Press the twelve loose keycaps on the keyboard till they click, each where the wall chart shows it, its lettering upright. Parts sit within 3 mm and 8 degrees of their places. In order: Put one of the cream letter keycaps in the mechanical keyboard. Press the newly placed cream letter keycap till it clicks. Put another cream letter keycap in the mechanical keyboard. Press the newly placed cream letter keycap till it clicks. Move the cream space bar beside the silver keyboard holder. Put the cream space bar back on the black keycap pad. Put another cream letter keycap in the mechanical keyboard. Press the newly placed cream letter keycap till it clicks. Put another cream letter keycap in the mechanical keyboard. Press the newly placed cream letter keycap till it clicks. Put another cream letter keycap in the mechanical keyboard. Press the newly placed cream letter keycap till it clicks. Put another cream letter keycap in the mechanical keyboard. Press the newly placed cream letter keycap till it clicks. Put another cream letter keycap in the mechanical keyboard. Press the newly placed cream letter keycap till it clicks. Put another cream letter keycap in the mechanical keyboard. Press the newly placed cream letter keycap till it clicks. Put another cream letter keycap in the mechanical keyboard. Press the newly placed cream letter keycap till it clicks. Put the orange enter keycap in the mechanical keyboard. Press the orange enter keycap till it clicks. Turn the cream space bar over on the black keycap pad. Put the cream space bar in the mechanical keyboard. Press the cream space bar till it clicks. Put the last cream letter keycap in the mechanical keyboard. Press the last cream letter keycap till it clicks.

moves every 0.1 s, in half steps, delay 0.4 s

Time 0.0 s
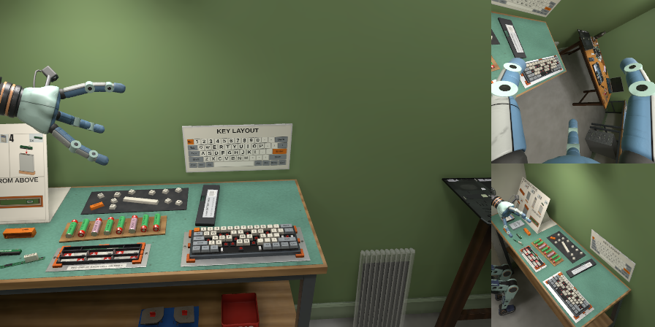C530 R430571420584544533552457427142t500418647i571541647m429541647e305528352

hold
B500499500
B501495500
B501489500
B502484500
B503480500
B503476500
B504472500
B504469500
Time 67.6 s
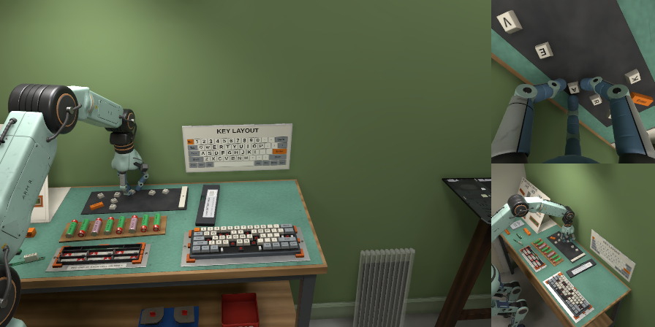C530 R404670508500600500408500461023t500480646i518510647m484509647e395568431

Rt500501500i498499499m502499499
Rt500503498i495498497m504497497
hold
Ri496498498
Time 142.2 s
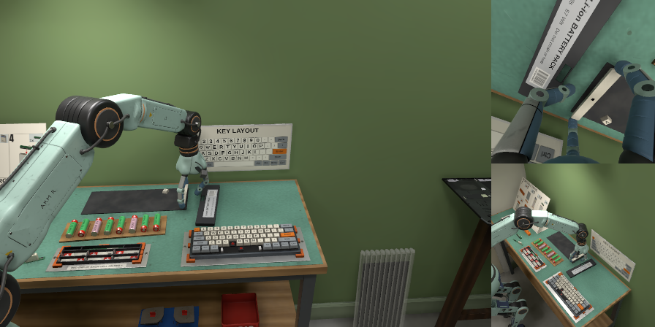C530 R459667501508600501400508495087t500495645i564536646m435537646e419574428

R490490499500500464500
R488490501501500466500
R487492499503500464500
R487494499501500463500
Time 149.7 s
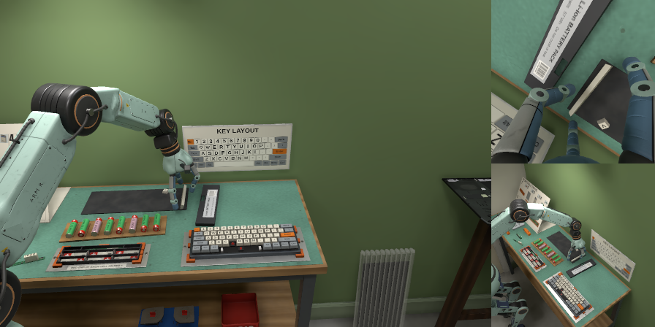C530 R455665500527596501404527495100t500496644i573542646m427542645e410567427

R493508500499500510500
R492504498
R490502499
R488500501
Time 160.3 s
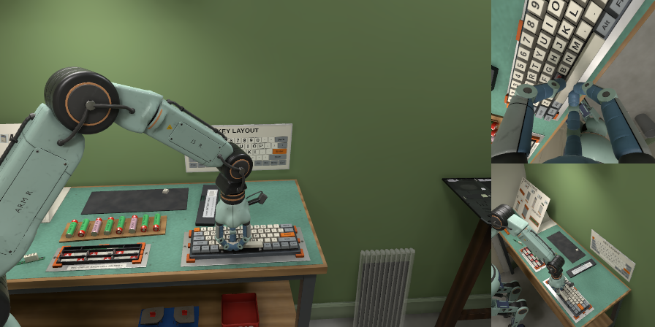C530 R492663433500600500505500400010t500479647i507505647m493505647e431550397

R500504500
R500504500
hold
hold
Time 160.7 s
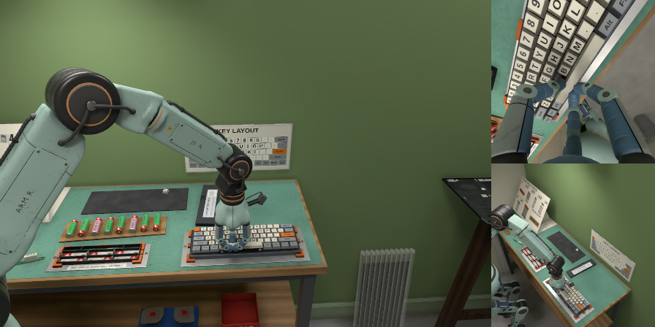C530 R492664434500600500506500400010t500479647i507505647m493505647e431551398

hold
R502502499500498500500
hold
R500502500500498500500
hold
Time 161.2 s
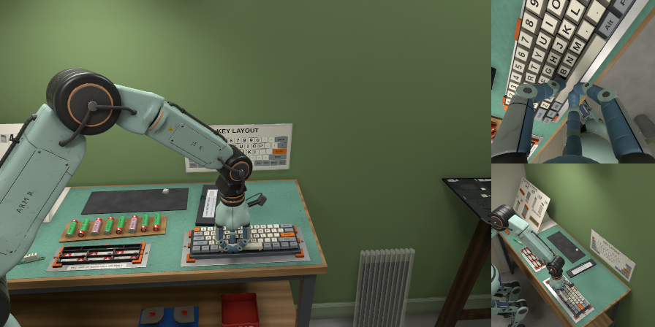C530 R492664434500600500506500400010t500479647i507505647m493505647e431551398

R499500498
hold
Rt500504499i497497498m503497498
Rt500501500i499499500m501499500
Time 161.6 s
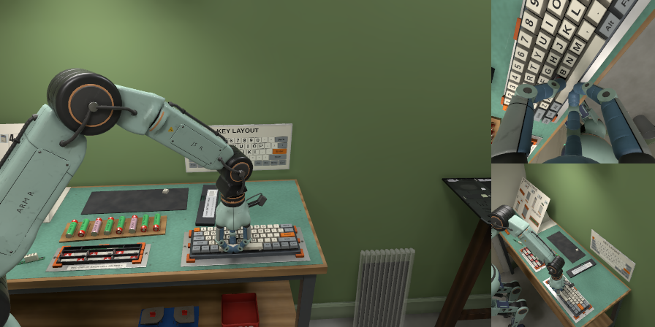C530 R492665433500600500507500400010t500479647i507505647m493505646e432551398

Rt500499500i501501500m499501500
Rt500497500i503502500m497502500
Rt500495500i504503500m495502500
Rt500491500i514507500m486507500
Rt500491500i512506500m488506500
R501500502t500491500i509504500m491504500
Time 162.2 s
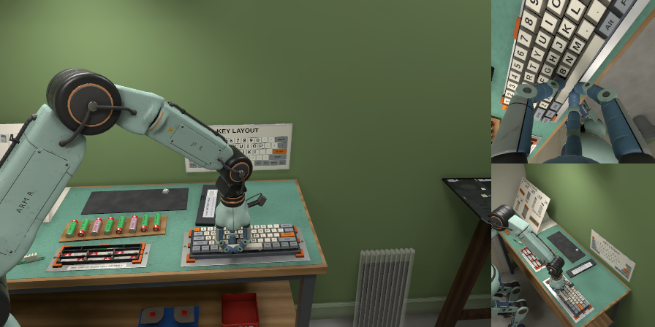C530 R492665433500600500507500400012t500478647i508506647m493506647e432551398

Rt500491501
Rt500497500
Rt500504500
Rt500505500
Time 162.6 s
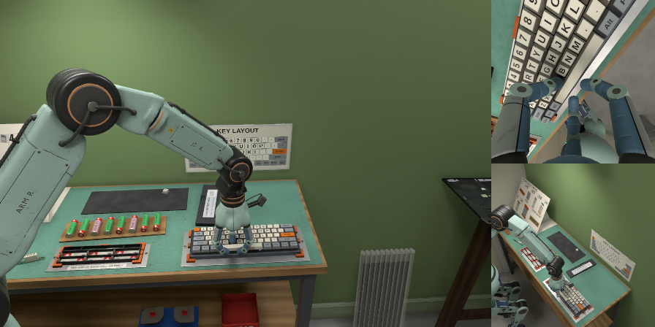C530 R492665433500600500507500400032t500473646i519512647m481512647e432551398

Rt500507500
hold
hold
Rt500503500
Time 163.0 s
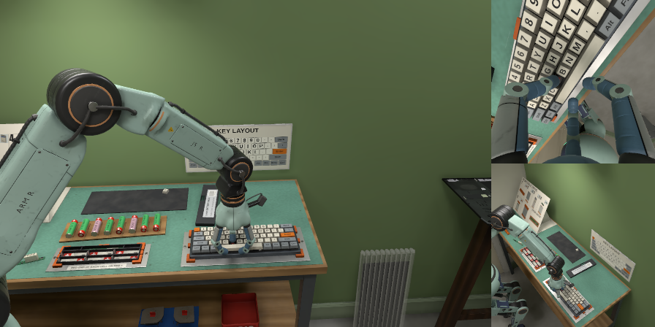C530 R492665433500600500507500400037t500469646i521513647m479512647e432551398

Rt500503500
Rt500504500
Rt500504499
hold
Rt500505499
R499496498
R499492498t500505498
R502490499
R500488500t500498500
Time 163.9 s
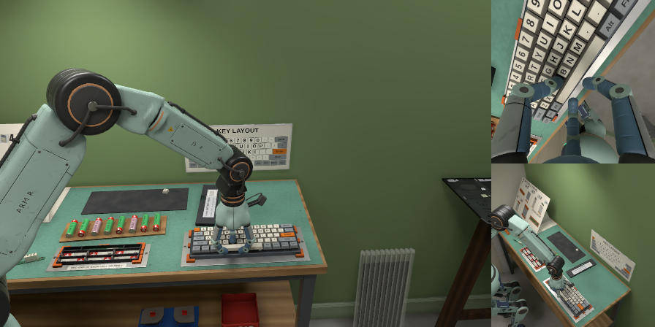C530 R492664434500600501507501400034t500474647i521513647m479512647e432551398

R500492500
hold
hold
hold
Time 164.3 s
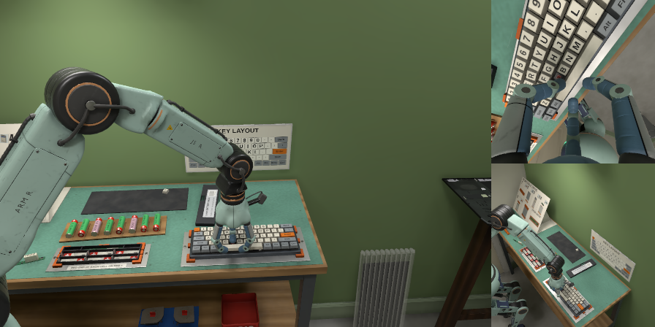C530 R492663433500600500507500400031t500479646i521513647m479512647e431550397

Rt500505500i495497500m504497500
hold
Rt500505500i495497500m505497500
R500498500t500505500i495497500m505498500
Rt500505500i495497500m505498500
Rt500505500i495497500m505497500
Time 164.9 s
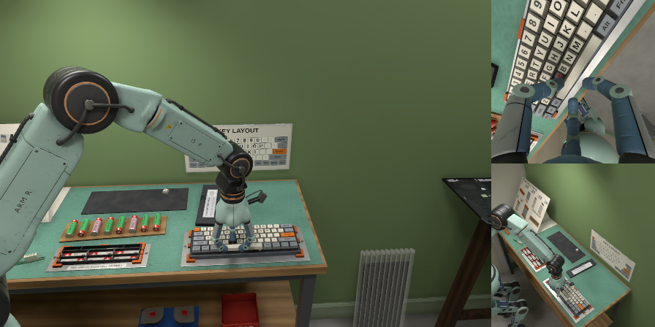C530 R492662433500600500507500400031t500477646i520512647m479512647e431550397

Rt500505500i495497499m505497499
Rt500505500i495497499m505497499
Rt500505500i495497500m505497500
Rt500505500i496497500
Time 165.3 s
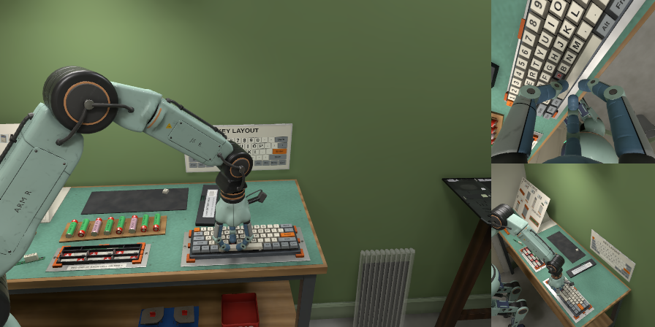C530 R492662433500600500507500400017t500484646i514509647m485509647e431550397

Rt500505500i496497500m504498500
Rt500504500i496497500m505497500
R501500502t500504498i494496497m505497497
R505500504t500505497i493496496m506496496
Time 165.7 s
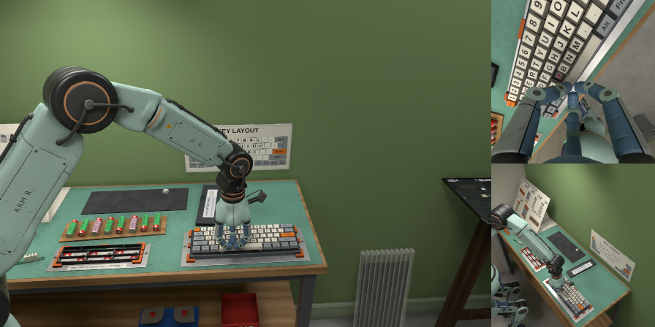C530 R492662433500600500507500400004t500490647i508505647m491505646e431550397

R511502505t500506497i493495496m507496496
R513502505
R514500507m506496497
R514502507i493496496
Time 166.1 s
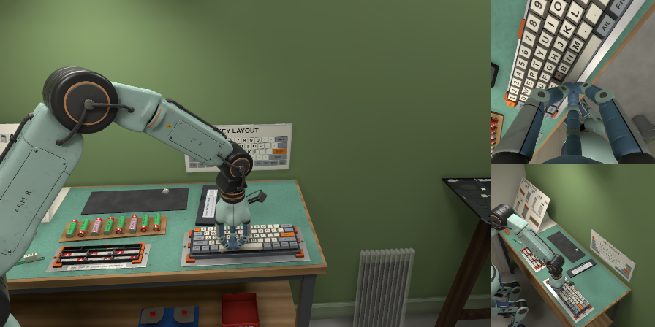C530 R493662433500600500507500400000t500493648i507504648m493504648e431550397

R514502507
R512500507t500505498
R508500504m506497497
R503502501
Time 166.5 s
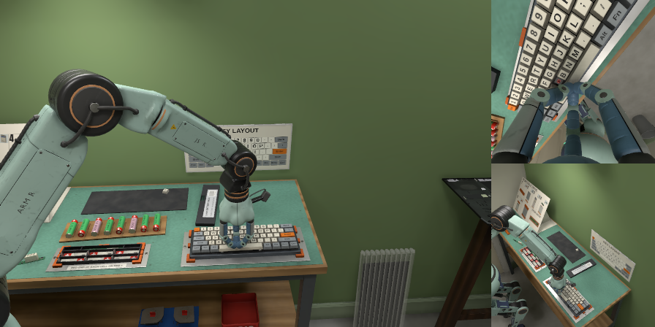C530 R495662435500600500507500400000t500493647i506504648m493504647e433552398

R502506499i494497496
R499512498t500504497
R499518498
R500526500i494497497
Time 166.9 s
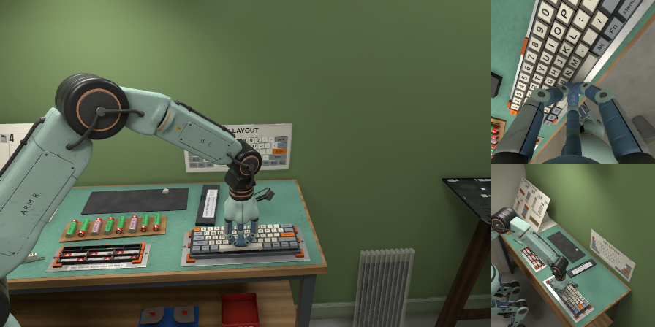C530 R498662436500600500507500400000t500493647i506504648m493504647e434553399

R500528500498500501500
R498526501i494498498
hold
hold
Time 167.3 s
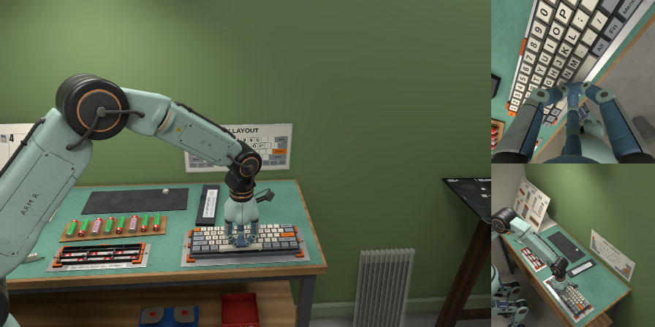C530 R498663436500600500507500400000t500493647i506503647m494503647e435554399

R498508501t500502498i496500498m504499498
R496488505t500493499i505505500m496504500
R481464522500490500500t500484500i514510500m486509500
R461448543500478500500t500482500i516511500m484510500
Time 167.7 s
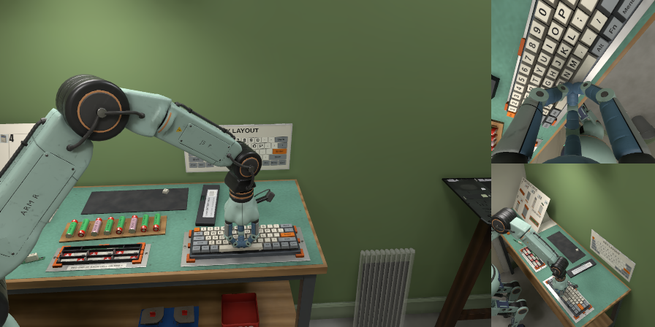C530 R498663436501600500507500400000t500492647i506503646m493503646e435554399

R449458556500460500500i513508501
R446478563501442502500i507503500
R451490557501436502500m498501500
R458494548501434502500
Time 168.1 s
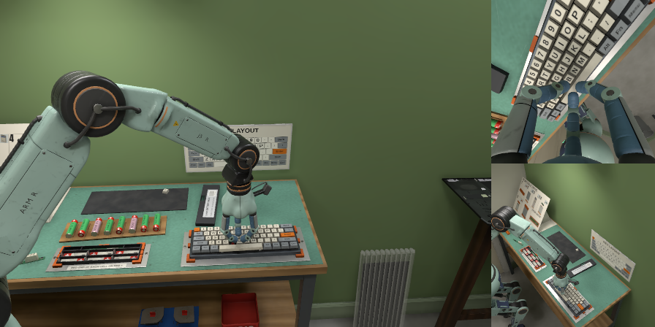C530 R495658439500600500513500401018t500482646i514509646m486508646e432552399

R462498540501434502500t500501500
R465500538500432500500
R468500538500434500500i499499500
R466500540501434502500
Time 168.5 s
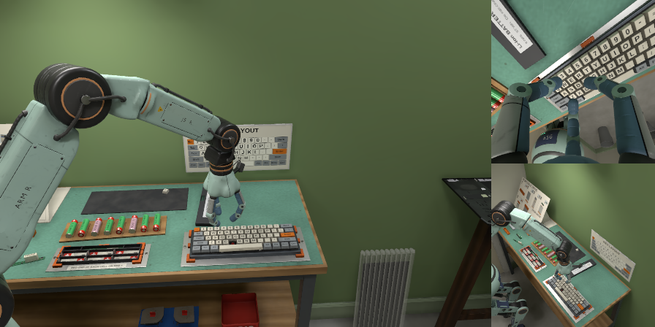C530 R484653452500600500553500415038t500473646i523514646m477513646e426550402

R468500538501434502500
R467500537501434502500
R465500538501436502500
R465500538500436500500
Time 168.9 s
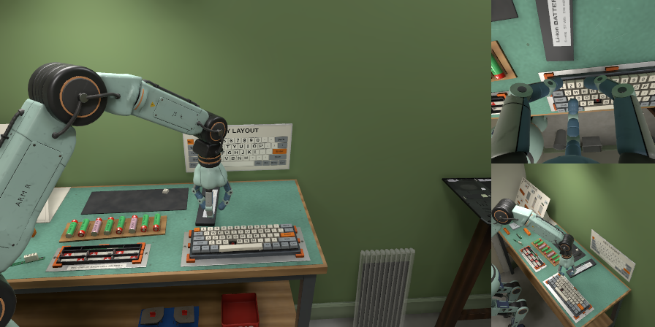C530 R476653460500600499588499452037t500474646i523513646m477513646e422550405

R468500538500434500500
R468500538501434502500
R466500540501432502500
R465500538500432500500
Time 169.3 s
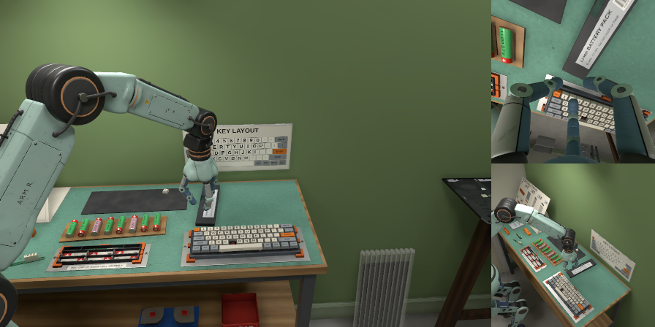C530 R468653469500600500600500501036t500474646i522513646m477513646e420551408

R465500538500434500500
R467500537501436502500
R466502540501434502500
R466502540501434502500
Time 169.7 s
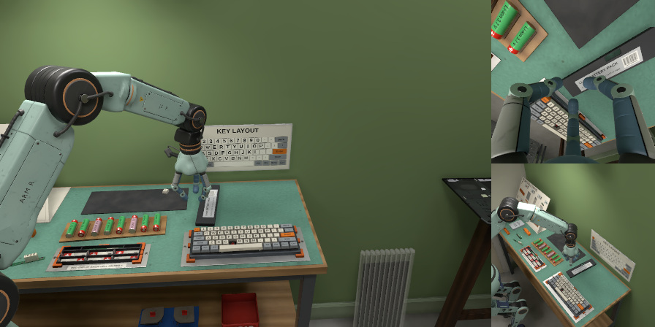C530 R461653477500600500587500550036t500474646i522513646m477513646e417553412

R467502537500434500500
R465502538500434500500
R466504540501434502500
R465506541501432502500
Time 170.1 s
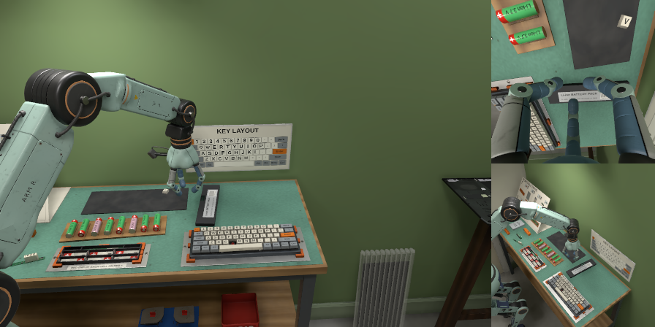C530 R453653486500600500552500586036t500474646i522513646m477513646e415556416

R459510547501434502500
R454518550500436500500
R454534553500444500500
R454550553501454502500
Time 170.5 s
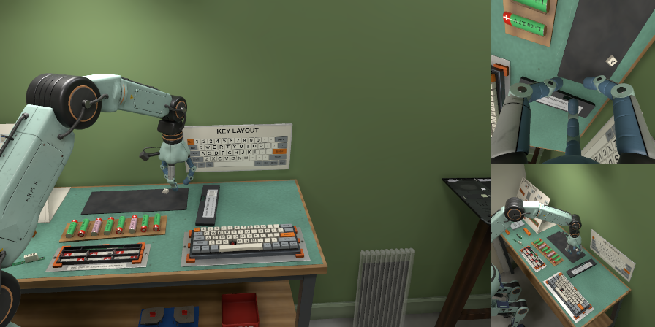C530 R446654494500600500503500600036t500474646i522513646m477513646e412560420

R470552535503474501500
R486544514502490499500
R497524502
hold
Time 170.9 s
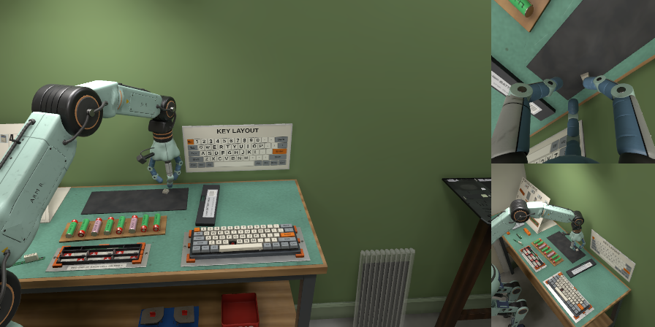C530 R436659506500600499459501591036t500474646i522513646m477513646e409567427

R500500500
hold
R500502500t500504500i496498500m504498500
R500508500500498500500
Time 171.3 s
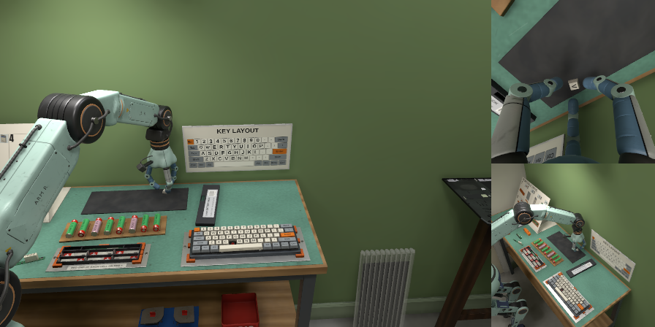C530 R433667509500600500451500587036t500474646i522513646m477513646e408573432

R500512500i496498500m504498500
R500512500t500504500i496498500m504497500
R500512500i496498500m504497500
R500508500t500504500i496498500m504497500
Rt500504500i496497500m504498500
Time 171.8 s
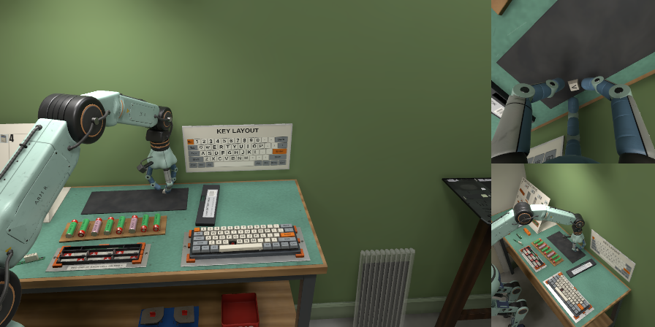C530 R433668509500600500451500587030t500477646i519511646m480512646e408574432

Ri496497500m504498500
Rt500504500i496497500m504498500
Rt500504500i498499500m504497500
R500502500t500501499i497498498m503498498
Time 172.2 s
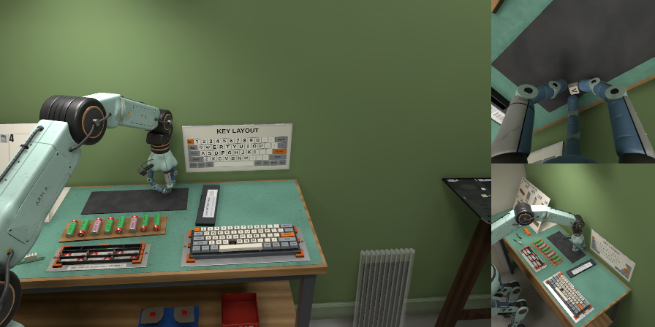C530 R433670509500600500451500587020t500482646i515509646m485509646e408575432

Rt500502498i495497497m504497497
Rm504498497
Rt500502499i497498498m503498498
hold
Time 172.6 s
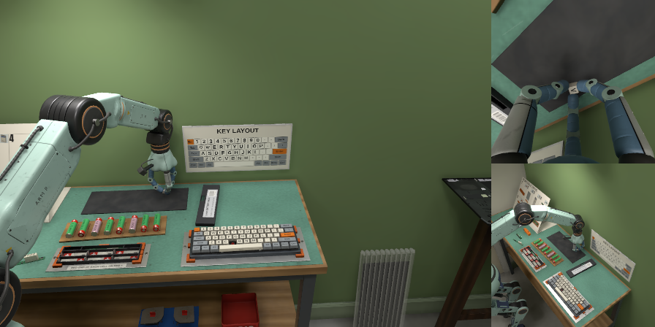C530 R433670509500600500451500587015t500484647i513508647m487508647e408575432

R500490500
R502472499
R511450488501504502500
R526434468500510500500
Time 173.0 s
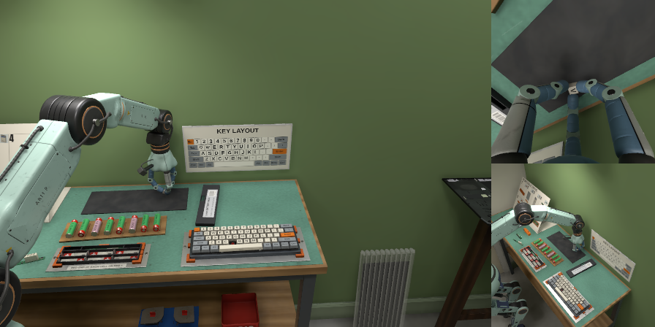C530 R432670509500600500451500587014t500484646i512507646m487507646e408575432

R549436443500522500500
R568452423500536500500
R578472411498548501500
R580486405498556501500
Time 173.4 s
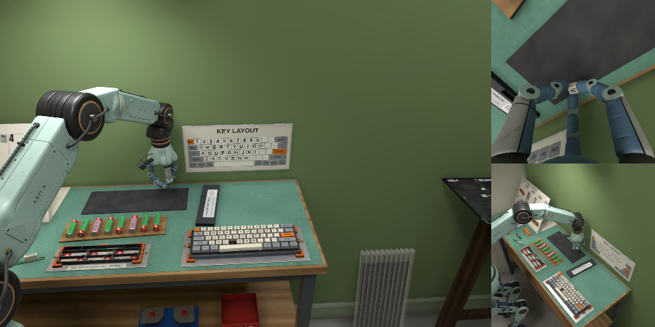C530 R434662507500600500453500588014t500484646i512507646m487507646e408571430

R580494405497558499500
R584498402497560499500
R584500402499560498500
R584500402499560498500
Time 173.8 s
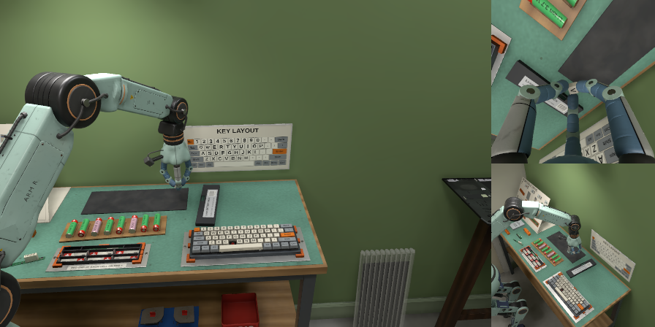C530 R449653490499600501481499598014t500484646i512507646m487507646e412559419

R582502404499558498500
R582506404498556501500
R575512411498544501500
R571522419499530498500
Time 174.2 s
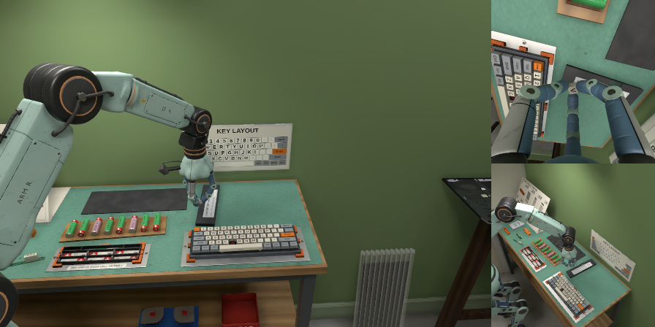C530 R468653468500600500526500596014t500484646i512507646m487507646e418552409

R554532437499518498500
R529538464499508498500
R512534485
R505520497
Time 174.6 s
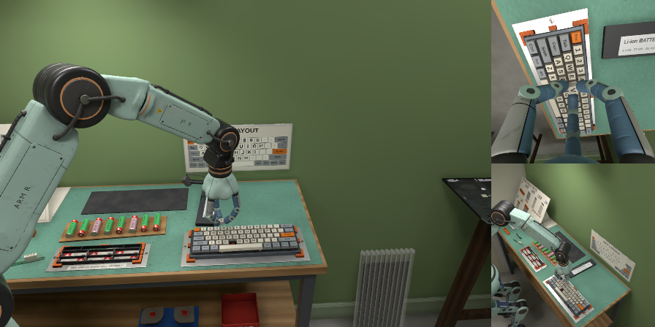C530 R486655447499600500560500580014t500484646i512507646m487507646e425550401

R500508500
hold
Rt500503499i498498499m502498499
hold
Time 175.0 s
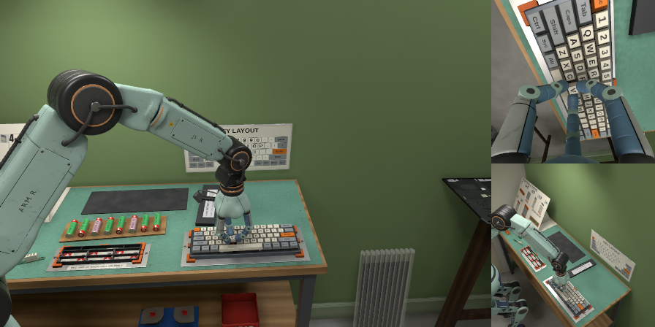C530 R492662440500600500565500576014t500484646i512507646m487507646e431552400

hold
Rt500501499i499499499m501499499
Rt500499500i499500500m501500500
Rt500498500i502501500m498501500
hold
Rt500499500
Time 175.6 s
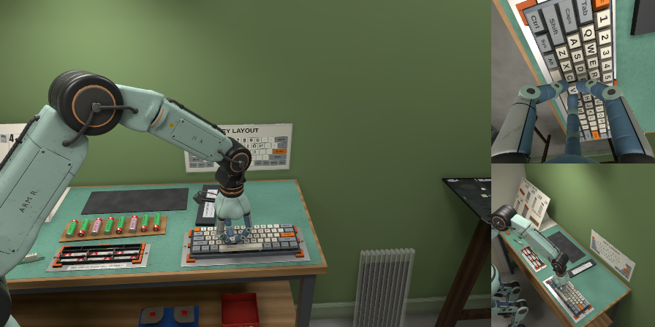C530 R492663440500600500565500576014t500484646i512507646m487507646e431552400

Ri502501500m498501500
Ri502501500
Ri502501500m499501500
hold
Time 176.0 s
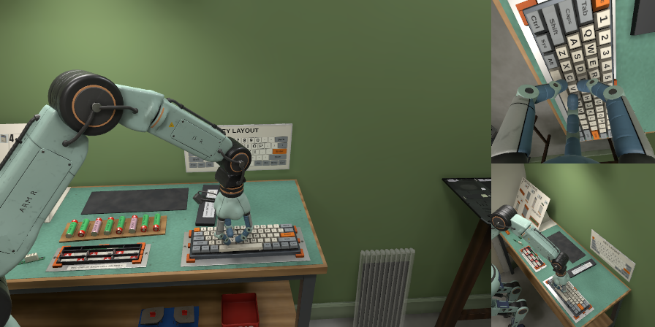C530 R492663440500600500565500576018t500482646i514508646m486508646e431552400

R500498500t500504500i497498500m504498500
R500494500
R502494499t500504500i496498500
Rt500504500i496498500m504498500
Rt500504500i496498500m504498500
R503502501t500504500i496498500m504498500
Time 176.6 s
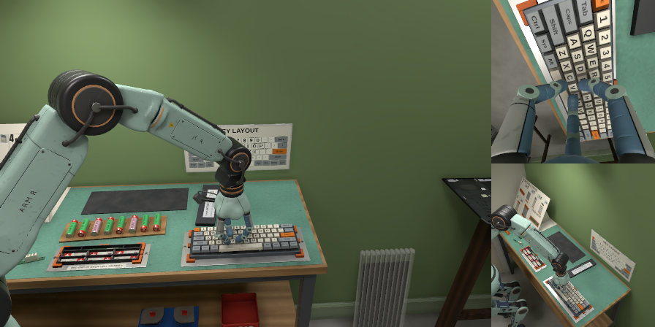C530 R492662440500600500565500576017t500483646i515508646m486508646e431552400

Rt500504500i496498500m504498500
R500502500t500504500i496498500m504498500
R500506500t500504500i496498500m504498500
R500514500t500504500i496498500m504498500
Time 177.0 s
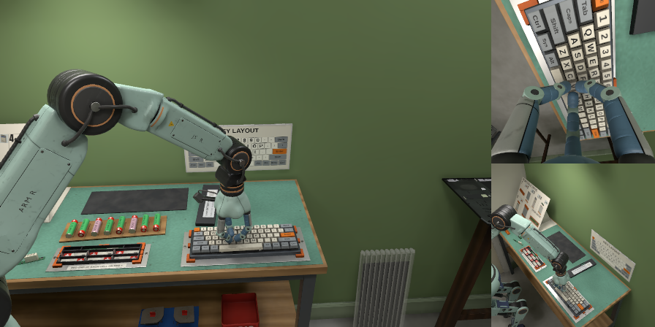C530 R492662440500600500565500576007t500488646i510506646m490506646e431552400

R500518500t500502499i497498498m503498498
R499526498t500506497i492496496m508496496
R499528498t500507496i491496495m509495495
Rt500507497
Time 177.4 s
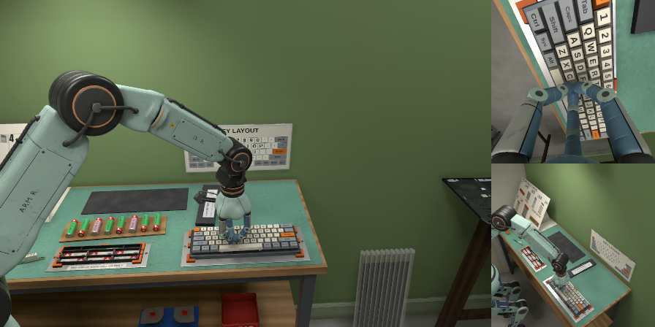C530 R492663440500600500565500576000t500492647i507504647m493504647e431552400

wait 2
R500506500t500502499i496498498m505497498
R500486500t500486501i511506501m489506501
R497466499504500492500t500473501i527516501m472516501
R496454498511498481500t500471500i531519500m468519500
